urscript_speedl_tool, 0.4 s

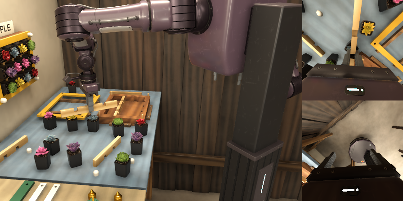R 389 438 1293, 0 100 0, 84 0 -55, 110. L -252 502 1069, 0 100 0, -47 1 88, 13. Base. Camera 1411, 1 40 92, 100 -2 0

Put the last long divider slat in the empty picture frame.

speedl(in_tool([0.001, 0.000, 0.000, 0.00, 0.00, 0.00]), a=5) # right
rq_move(0) # right
speedl(in_tool([-0.176, 0.064, 0.004, -0.01, 0.00, -0.72]), a=5) # left
rq_move(255) # left
set_base([0.000, 0.000, 0.000])
